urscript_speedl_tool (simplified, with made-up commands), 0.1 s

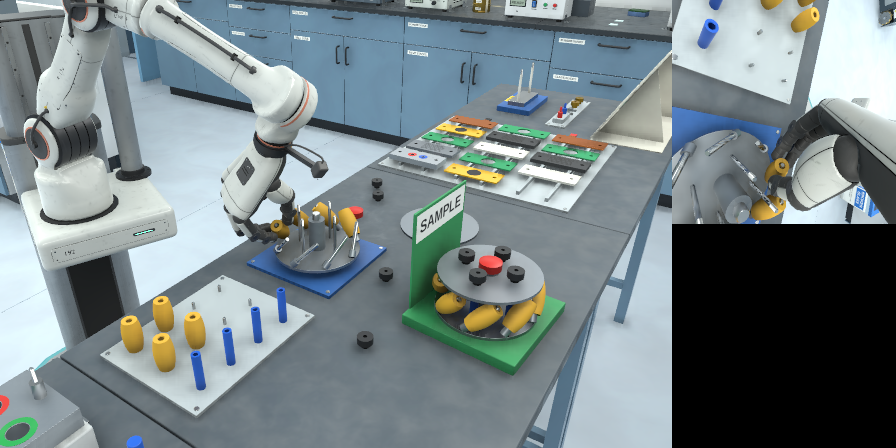R -124 545 985, 25 80 55, -85 45 -28, 20, tips 21 45 177, 34 86 178, 9 87 178, -14 60 80, -31 60 72. Camera 616, -1 48 87, 100 2 0

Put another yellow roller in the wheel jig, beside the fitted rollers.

speedl(in_tool([0.000, 0.000, 0.000, 0.00, 0.00, 0.00]), a=5)
rq_move(245)
set_thumb([-0.010, -0.033, 0.011])
set_index([0.001, 0.013, 0.009])
set_middle([0.002, 0.019, 0.013])
set_ring([0.000, 0.000, 0.000])
set_little([0.000, 0.000, 0.000])
